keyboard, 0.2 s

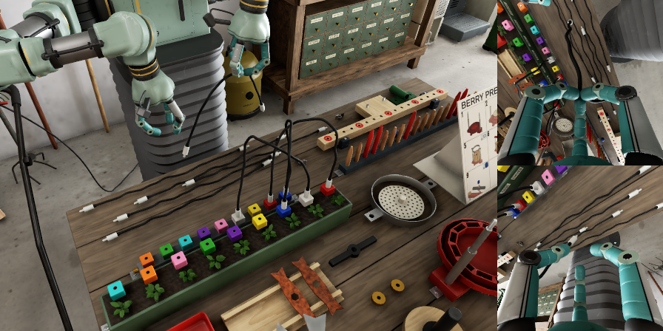R -197 540 690, 12 99 7, -85 7 51, 37, tips 0 -26 147, 23 13 146, -23 13 146. L -18 448 772, -18 98 -11, -58 -2 81, 4, tips 0 9 133, 9 -5 133, -9 -5 133. Base. Camera 802, 0 70 72, 100 0 0

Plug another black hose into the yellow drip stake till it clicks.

R> d13 f20 w7 e2 L> x4
